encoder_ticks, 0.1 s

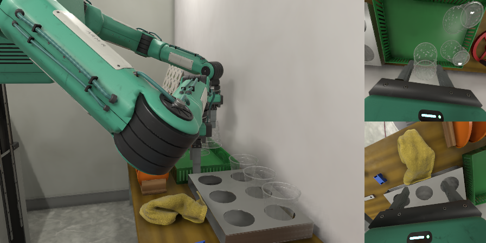R joints 49 26 -76 107 53 -94 78, 467 -49 147, 1 1 -100, 5 100 1, 87. L joints 69 51 -90 95 75 -74 49, 585 306 170, 1 -1 -100, -4 100 -1, 59. Torso joints 818. Base. Camera 347 -817 452, 11 97 -23, 99 -11 0
2602,2339,1183,3266,2646,978,2938,87,2835,2631,1019,3133,2899,1204,2602,59,818,0,0,2048

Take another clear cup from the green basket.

2581,2388,1164,3341,2632,982,2926,84,2884,2647,1024,3165,2934,1161,2607,57,817,0,0,2048
